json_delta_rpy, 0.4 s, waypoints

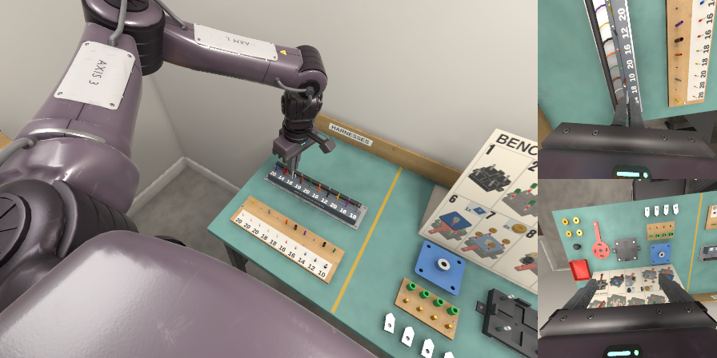R 482 -353 322, 0 0 -100, 0 100 0, 110. L 511 239 91, 0 0 -100, -97 25 0, 4. Base. Head 35 54. Camera 116 41 642, 47 33 -81, 57 -82 0

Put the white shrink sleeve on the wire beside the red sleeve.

{"right": {"position": {"x": -0.4, "y": 0.0, "z": 0.2}, "rotation": {"roll": 0.0, "pitch": -0.1, "yaw": 0.0}}, "left": {"position": {"x": -0.4, "y": -0.1, "z": -6.5}, "rotation": {"roll": -0.1, "pitch": -0.1, "yaw": 0.0}, "grip": 0.00}, "base": {"forward": 0.1, "left": 0.0, "turn_left": 0.0}, "head": {"pan": -0.1, "tilt": 0.0}}
